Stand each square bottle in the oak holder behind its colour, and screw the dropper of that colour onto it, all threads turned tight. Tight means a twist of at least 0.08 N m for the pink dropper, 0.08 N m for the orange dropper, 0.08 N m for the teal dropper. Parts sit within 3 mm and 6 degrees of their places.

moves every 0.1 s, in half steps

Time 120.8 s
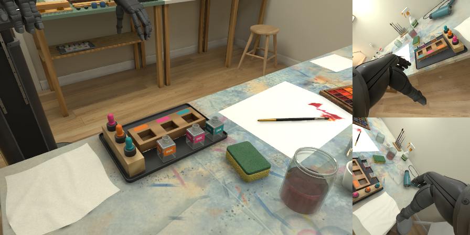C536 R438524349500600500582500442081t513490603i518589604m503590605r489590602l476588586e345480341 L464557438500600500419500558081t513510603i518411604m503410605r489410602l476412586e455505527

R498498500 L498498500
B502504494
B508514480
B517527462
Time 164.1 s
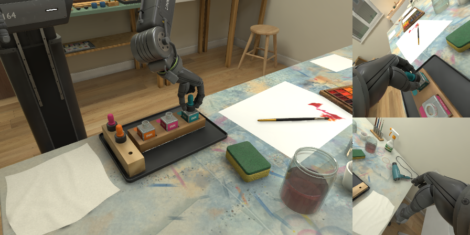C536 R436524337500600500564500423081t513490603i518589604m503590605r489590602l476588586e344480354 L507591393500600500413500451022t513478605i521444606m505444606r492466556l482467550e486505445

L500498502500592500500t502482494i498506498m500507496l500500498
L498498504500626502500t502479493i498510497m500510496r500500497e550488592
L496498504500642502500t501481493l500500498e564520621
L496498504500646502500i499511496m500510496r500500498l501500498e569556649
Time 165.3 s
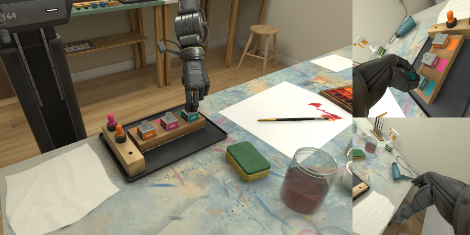C536 R436524337500600500564500423081t513490603i518589604m503590605r489590602l476588586e344480354 L507591393500600502492498600019t513475604i520443605m505444605r492466549l482466544e500511481

L502498500498602500500r500499499l500499499e498596500
L500500502498616502500
L498502502498630502500
L494500502496610504500
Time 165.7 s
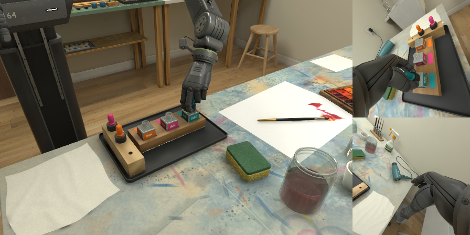C536 R436524337500600500564500423081t513490603i518589604m503590605r489590602l476588586e344480354 L508591393501600502550498586019t513475604i520443605m505444605r492465548l482465543e499525478

L494498500494570502500r499499499
hold
hold
hold
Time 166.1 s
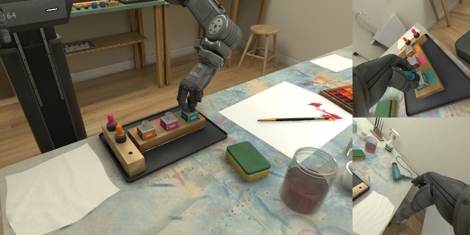C536 R436524337500600500564500423081t513490603i518589604m503590605r489590602l476588586e344480354 L507591393500600500574501568019t513476604i520444605m505444605r491464547l482465543e498529473

hold
Lt500487496i499507498m500506498
L498498500502492500500t500497500i500502500m500502500
L498498502502454500500t500501500i500499500m500499500e510484532
L500496502502414498500t500501500i500498500m500498500
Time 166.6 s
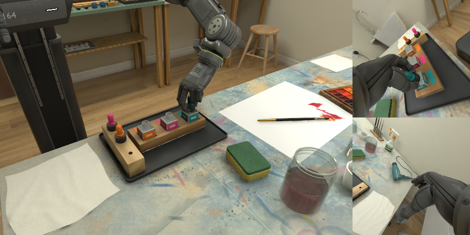C536 R436524337500600500564500423081t513490603i518589604m503590605r489590602l476588586e344480354 L507591393500600500572500569021t513477605i521443605m505444605r491464547l482465543e498528474

L498496502500388498500t500501500i500498500m500498500
L498494502498382500500t500502500i500497500m500498500
L496494502496386500500t500507500i500494500m500494500r500500501l500500501
Re504500500 L494494500496392502500i499494500m500495500r501503503l501502502e503456518
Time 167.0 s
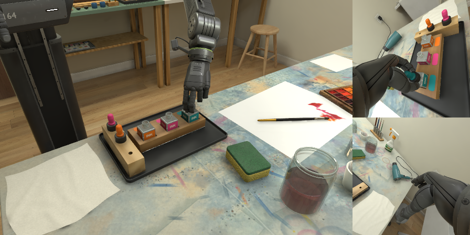C536 R436524337500600500564500423081t513490603i518589604m503590605r489590602l476588586e344480354 L508591393501600502514498599029t513480605i521439605m505440605r491465547l482465543e500520484

Re506500500 L492494500496396502500i499497500r500501505l500502504e500488510
L494496500496388500500r500501503l500501503
L498496498496374498500i500501500r500500502l500500502
L502496496496362496500r500500502l500499503
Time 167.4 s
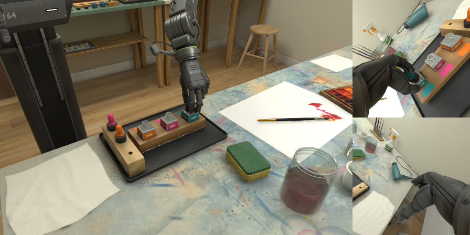C536 R436524337500600500564500423081t513490603i518589604m503590605r489590602l476588586e344480354 L507591394499600502454497589036t513485605i520436605m505437605r492466552l482467546e501520484

L502496496496356496500e488520420
L500498496498356496500r500500502l500500501e481494391
L500500498500358496500r500500502l501500501e472464371
L500498500500388496500e473458387
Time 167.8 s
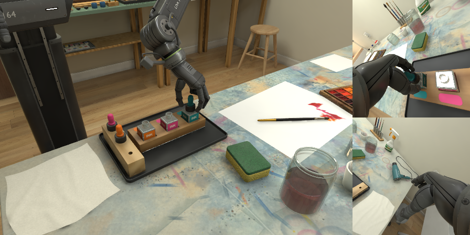C536 R436524337500600500564500423081t513490603i518589604m503590605r489590602l476588586e344480354 L507591393498600500408498539036t513485605i520436605m505437605r492466554l481466549e498520471

L500496502502430496500
Lr500500501l500501501
hold
hold
